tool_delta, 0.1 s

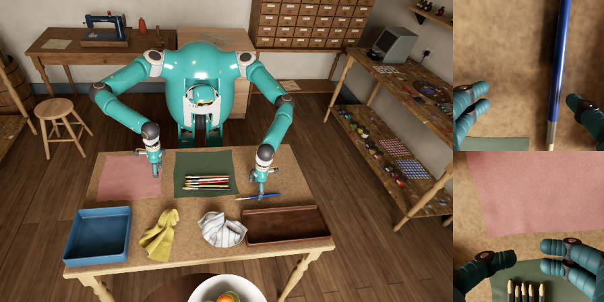R -250 914 806, 0 100 0, -13 0 99, 24, tips 0 -21 130, 12 20 131, -12 20 131. L 207 975 779, -2 100 -1, 16 0 -99, 90, tips 0 53 146, 12 -54 147, -12 -54 147. Base. Camera 1000, 5 69 72, 100 -7 0

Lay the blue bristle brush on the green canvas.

R500500500500500500501t500500500i500500500m500500500 L499504500500500499494t500496500i500504500m500504500 B500500500
